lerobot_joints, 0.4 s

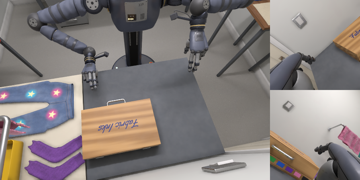R joints 30 82 -81 137 -60 -67 119, 452 -283 106, 82 3 -57, 57 2 82, 96, tips 15 -12 123, 24 105 124, 7 106 126, -10 40 66, -21 39 59. L joints 109 63 -84 133 69 -81 67, 474 198 282, 17 -1 -98, -98 9 -17, 96, tips 15 12 123, 24 -106 124, 6 -106 126, -10 -40 66, -21 -39 59. Torso joints 637. Base. Camera 855 -103 863, -41 5 -91, 14 99 -1
{"right_j1.pos": 29.6, "right_j2.pos": 81.6, "right_j3.pos": -80.7, "right_j4.pos": 136.6, "right_j5.pos": -60.4, "right_j6.pos": -66.9, "right_j7.pos": 119.3, "right_grip.pos": 100, "right_thumb_x.pos": 15.4, "right_thumb_y.pos": -11.7, "right_thumb_z.pos": 123.1, "right_index_x.pos": 23.8, "right_index_y.pos": 105.4, "right_index_z.pos": 124.4, "right_middle_x.pos": 6.5, "right_middle_y.pos": 105.7, "right_middle_z.pos": 125.6, "right_ring_x.pos": -9.6, "right_ring_y.pos": 40.4, "right_ring_z.pos": 66.1, "right_little_x.pos": -21.1, "right_little_y.pos": 38.9, "right_little_z.pos": 59.5, "left_j1.pos": 108.7, "left_j2.pos": 62.8, "left_j3.pos": -84.3, "left_j4.pos": 132.8, "left_j5.pos": 68.6, "left_j6.pos": -81.0, "left_j7.pos": 66.5, "left_grip.pos": 100, "left_thumb_x.pos": 14.7, "left_thumb_y.pos": 12.5, "left_thumb_z.pos": 122.7, "left_index_x.pos": 23.9, "left_index_y.pos": -105.7, "left_index_z.pos": 124.3, "left_middle_x.pos": 6.3, "left_middle_y.pos": -106.1, "left_middle_z.pos": 125.6, "left_ring_x.pos": -9.9, "left_ring_y.pos": -40.1, "left_ring_z.pos": 65.7, "left_little_x.pos": -21.4, "left_little_y.pos": -38.8, "left_little_z.pos": 59.2, "t1.pos": 637.3, "forward.pos": 0.0, "left.pos": 0.0, "turn_left.pos": 0.0}

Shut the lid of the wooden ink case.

{"done": true}
